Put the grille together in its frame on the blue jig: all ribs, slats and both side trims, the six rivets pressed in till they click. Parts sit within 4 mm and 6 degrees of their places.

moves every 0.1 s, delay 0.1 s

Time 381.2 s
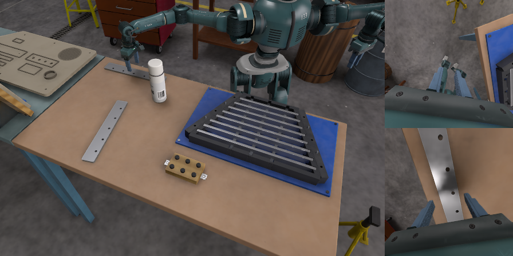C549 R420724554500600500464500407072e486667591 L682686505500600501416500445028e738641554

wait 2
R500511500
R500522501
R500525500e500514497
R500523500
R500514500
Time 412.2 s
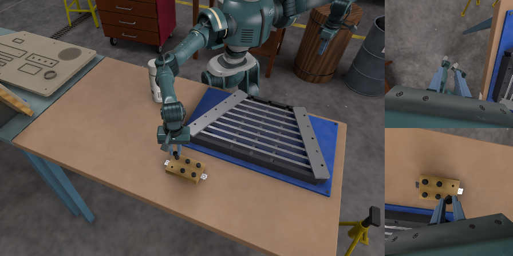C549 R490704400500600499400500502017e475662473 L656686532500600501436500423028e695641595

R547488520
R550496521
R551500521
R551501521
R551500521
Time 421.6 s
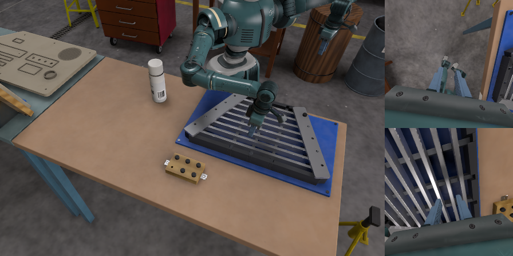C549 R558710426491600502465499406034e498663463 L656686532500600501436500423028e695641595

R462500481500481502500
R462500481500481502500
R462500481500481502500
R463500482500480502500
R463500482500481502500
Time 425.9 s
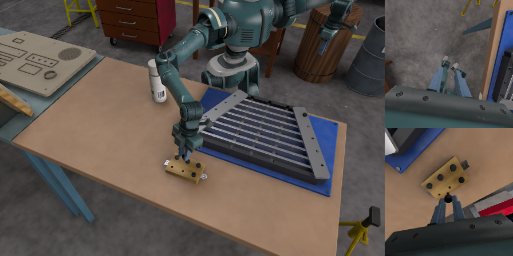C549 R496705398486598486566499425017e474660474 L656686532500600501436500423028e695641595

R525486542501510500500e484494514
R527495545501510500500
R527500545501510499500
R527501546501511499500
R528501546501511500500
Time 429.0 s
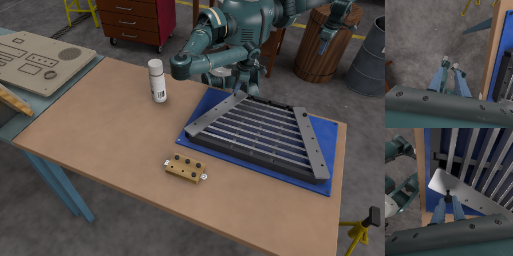C549 R550711492480598500499500400017e490659465 L656686532500600501436500423028e695640595

R500512500
R500512500
R501510500
R500507500
R500504500
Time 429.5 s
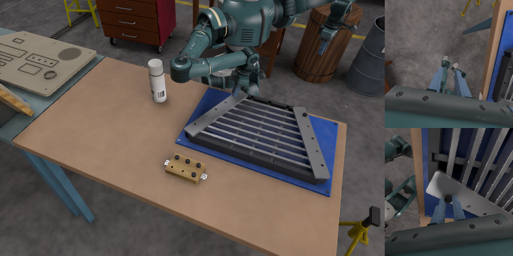C549 R550717492481598500499500400017e490662466 L656686532500600501436500423028e695640595

R500503500
R500504500
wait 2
R500509500
R499515500
R498520500
R498523500
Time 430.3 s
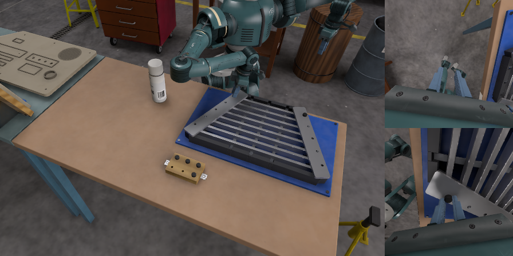C549 R550717492481598499499499400017e490662466 L656686533500600500436500423028e695640595

R498524500
hold
R500501497501500500500
L500500497
hold
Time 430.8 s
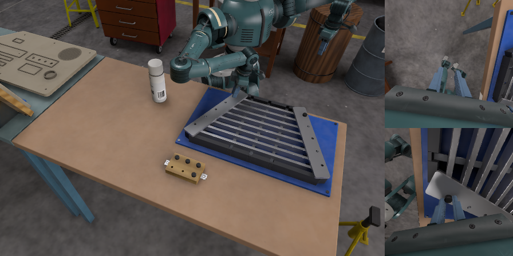C549 R550717492481598500499500400017e490662466 L656686532500600501436500423028e695641595

hold
hold
R500501497499500500517
hold
hold
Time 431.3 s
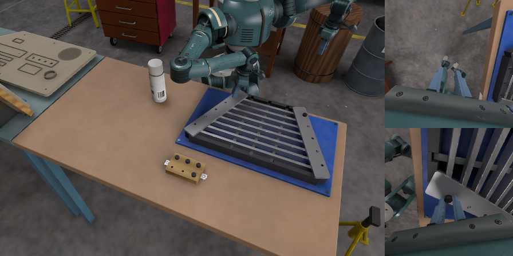C549 R550717491481598499499498400027e490662466 L656686532500600500436500423028e695640595

hold
hold
hold
R500495500
R501485501501501500500
R501484501
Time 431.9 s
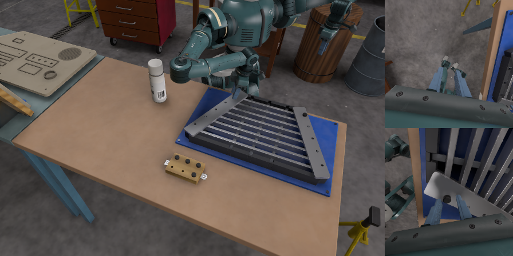C549 R550716491481598499499499400034e490661466 L656686532500600501436500423028e695640595

R500492500
hold
hold
hold
R500504501501500501493
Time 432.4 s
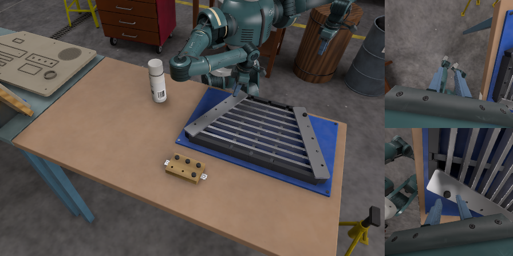C549 R550712491481598499498499400034e490660466 L656686532500600501436500423028e695640595

R501508502
R501511501
R500511500
R499507500
hold
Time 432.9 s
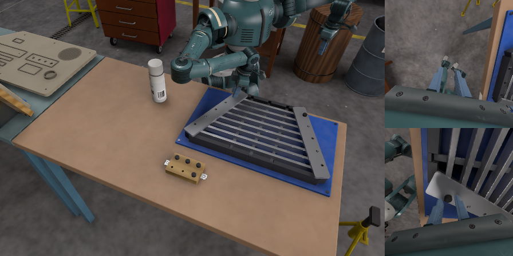C549 R550717491480598500498500400027e490662465 L656686532500600501436500423028e695640595

hold
R500500500500500500473
hold
hold
hold
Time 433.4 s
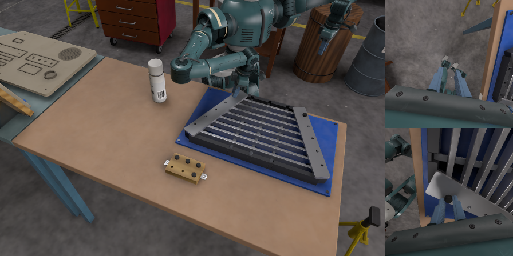C549 R550717492480598500498500400017e490662465 L656686532500600501436500423028e695640595

hold
hold
R500499500
R500498500
hold
hold
R500498499500500500517
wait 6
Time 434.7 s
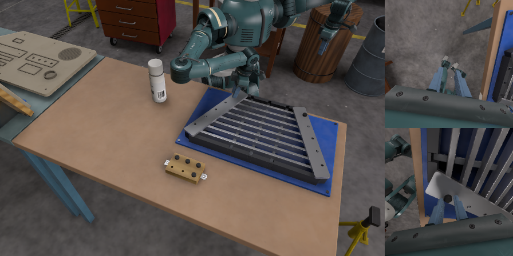C549 R550717491480598501498500400032e490662465 L656686532500600501436500423028e695640595

hold
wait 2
R500492501
R500484501
R501481499
R500483499
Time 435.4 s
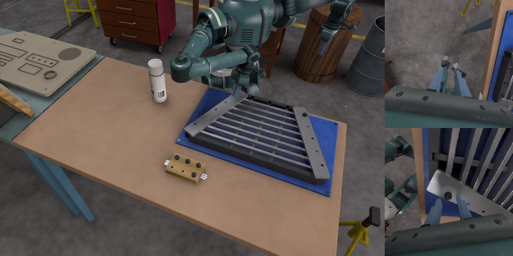C549 R550712492480598500498500400034e490660465 L656686532500600501436500423028e695640595

R500490499
R500497500
hold
hold
B501501499
B505505494
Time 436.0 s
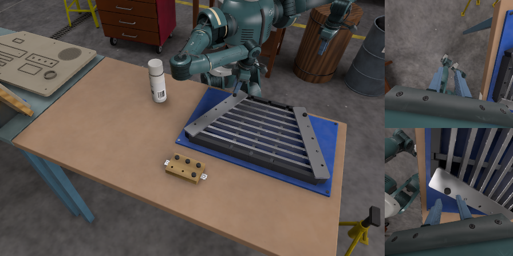C549 R550708491480598500498500400034e490658465 L656686532500600501436500423028e695640595

B511512488
B517518483
B523522478
B527526473
B530530470
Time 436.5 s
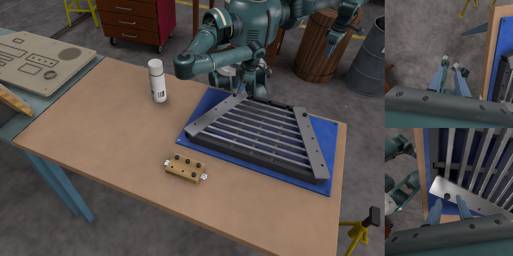C549 R556708489480598502492500400034e496658466 L665686523500600500432500427028e710640581

B533532468
B534533466
R500500499 B534533466
B533533466
B532531468
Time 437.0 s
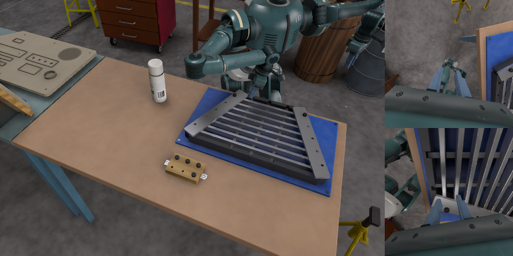C549 R570708481480598504479500402034e507658467 L682686501500600501423500436028e734640553

B529528471
B525524475
B520520480
B515515485
B509510490
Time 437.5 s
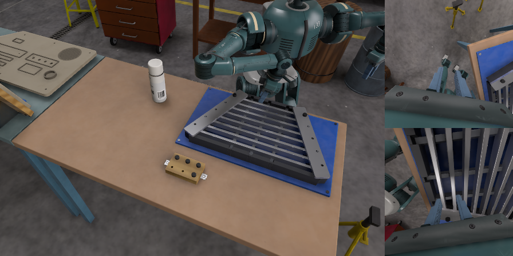C549 R579708475481598506470500405034e515658467 L693686484500600501417500444028e749640532

hold
hold
hold
hold
hold
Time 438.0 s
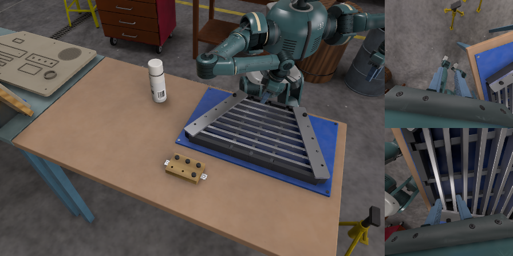C549 R580708474481598506469500405034e515658467 L693686482500600501416500445028e750640531

R492500492499504499500
R483500483498508498500
R474501473498512497500
R468501466497514496500
R464501462496516496500
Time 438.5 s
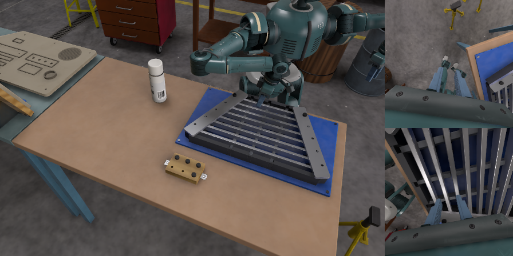C549 R572709465486599506456499410034e504659478 L694686482500600501416500445028e750640531

R463501461496517496500
R463501460496518496500
R463501460496518497500
R463501460496517497500
R464501460495517497500
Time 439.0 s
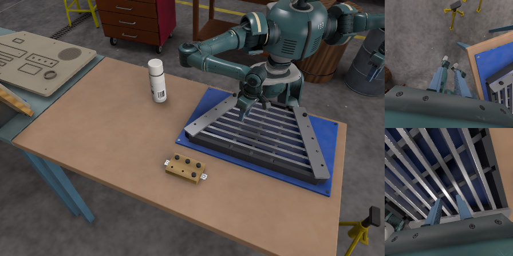C549 R552709443495600503428498430034e496660490 L694686482500600501416500445028e750640531

R463501460495517497500
R463501460495518497500
R463501460495518497500
R464501459494517497500e503498494
R464501459494517498500e504498491
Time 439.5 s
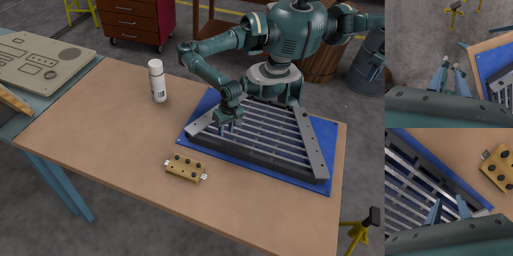C549 R531710420501600495409499458034e496660490 L694686482500600500416500445028e750640531

R464501459494517499500e508500487
R463501459494518499500e510501483
R464503459494517498500e513501480
R468509461494516499500e515502479
R473515465495513499500
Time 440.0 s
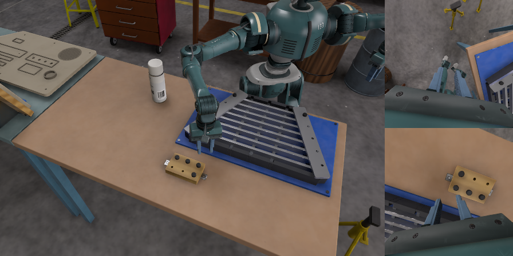C549 R510711398501599484400500490034e502661480 L694686482500600501416500445028e750640531

R483519475497508500500
R493520485498504500500
R499512493
hold
hold
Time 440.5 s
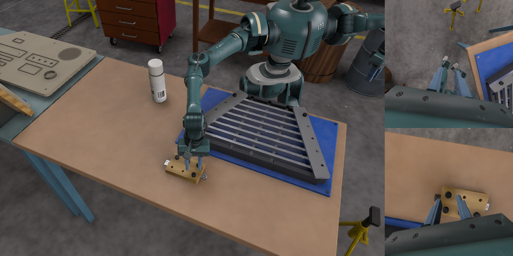C549 R503719389500598480400501501034e507663475 L694686482500600501416500445028e750640531

hold
hold
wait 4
R500499499
hold
hold
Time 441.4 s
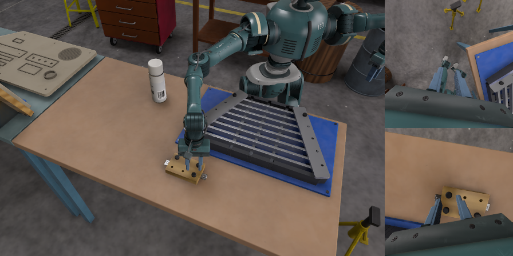C549 R503719388500598480400500501034e507663475 L694686482500600501416500445028e750640531

hold
R500509498
R501518496
R501520495
R500518496500501500500
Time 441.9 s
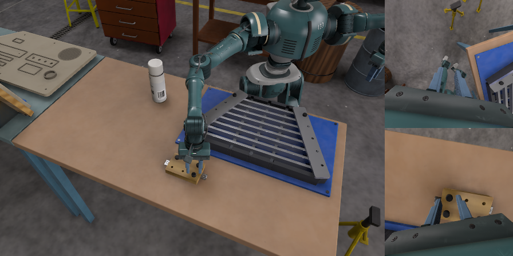C549 R504725387500598480400500501034e509665473 L694686482500600501416500445028e750640531

R500510498
hold
hold
R500500500500500500466
hold
hold
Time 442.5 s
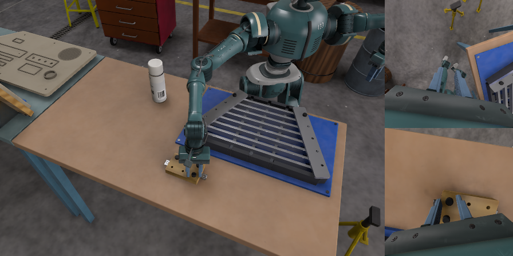C549 R504728386500598480400500502027e510667472 L694686482500600501416500445028e750640531

hold
hold
hold
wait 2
R500488500
R500475500
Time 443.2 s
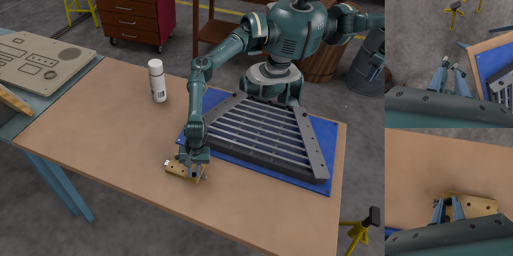C549 R504727386500598480400500502017e510666472 L694686482500600501416500445028e750640531

R503462500
R508455500
R521457500
R535464501
R546477502
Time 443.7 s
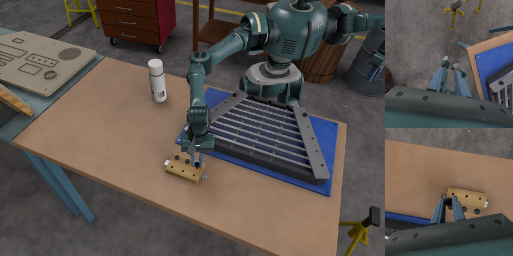C549 R510706386500598480400500502017e509658473 L694686482500600501416500445028e750640531

R552489502
R554497501
R555499501
R555500502
R555500502e516497487
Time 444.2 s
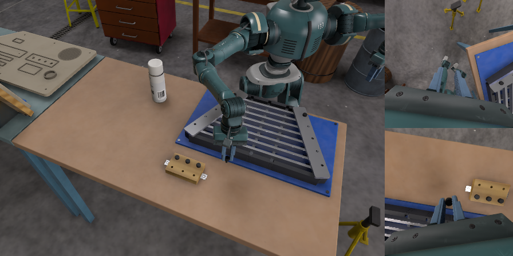C549 R539701388499598480400500502017e514658468 L694686482500600501416500445028e750640531

R555501502e519497485
R555500502e522498484
R555500502e524497485
R555500502e528498483
R555500502
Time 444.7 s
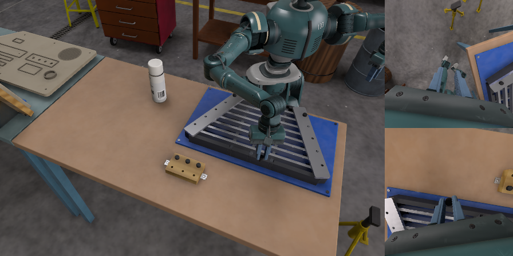C549 R570701389499598480400500502017e527656459 L694686482500600501416500445028e750640531

R555500502
R554501503
R555500503
R555500502
R554501502
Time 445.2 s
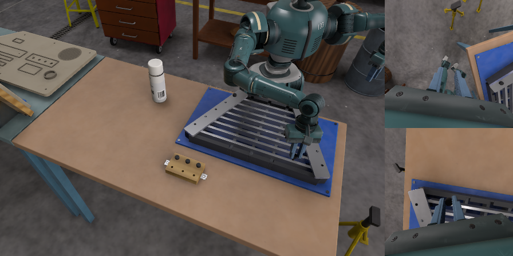C549 R601701391500598480400500502017e548656452 L694686482500600501416500445028e750640531

R551503502
R547507502
R534512501
R520514501
R508509500
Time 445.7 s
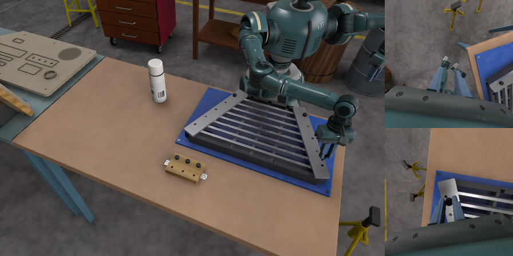C549 R624705392499598480400500502017e567657450 L694686482500600501416500445028e750640531

R502503500
hold
hold
hold
hold
R500505500
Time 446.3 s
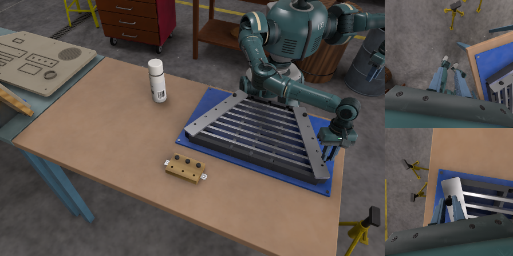C549 R626707392500598480400500502017e567658450 L694686482500600501416500445028e750640531

R500510499
R500511499
R500510500
R500510500
R500511500
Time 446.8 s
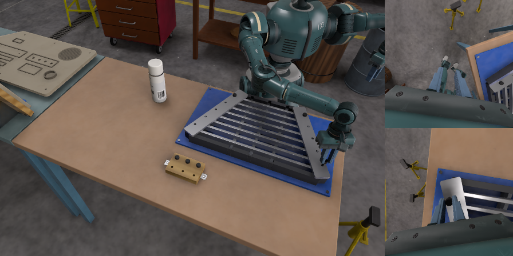C549 R626712392500598480400500502017e567660450 L694686482500600501416500445028e750640531

R500512500
R500511500
R500507500
R500504500
hold
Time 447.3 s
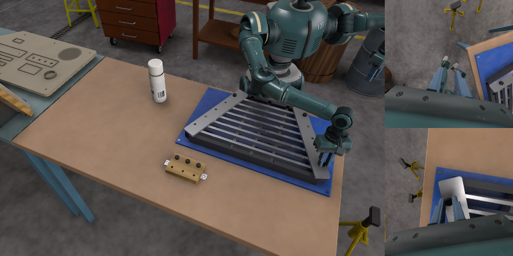C549 R626717392500598480400500502017e567663450 L694686482500600501416500445028e750640531

R500502500
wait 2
R500509499
R500515498
R500520498
R500524497
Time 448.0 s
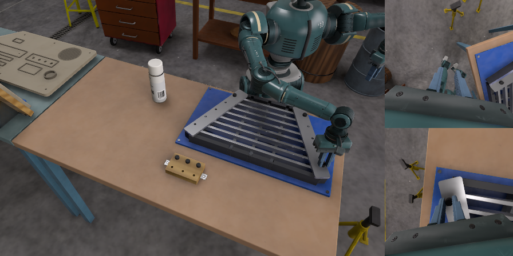C549 R626717392500598479400501502017e567663450 L693686483500600500416500445028e750640531

R500525497
hold
R500524497
hold
R500522497
R500511498
R501500499
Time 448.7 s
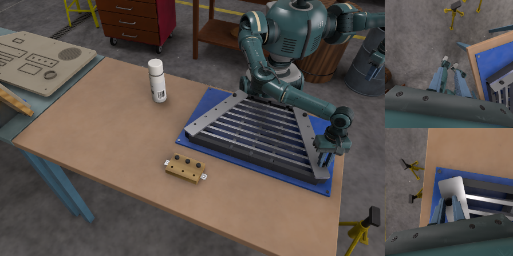C549 R626717392500598479400500502017e567663450 L693686483500600500416500445028e750640531

R501498499
hold
R501497499
hold
R501497499500500500517
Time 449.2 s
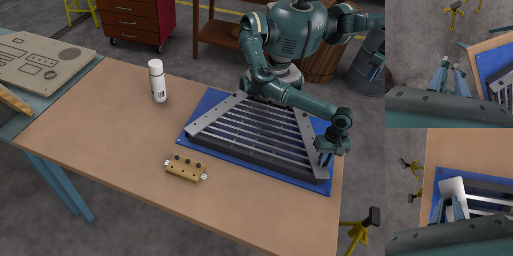C549 R626717392499598480400500502017e567663450 L694686482500600501416500445028e750640531

hold
hold
hold
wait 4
R499501500
hold
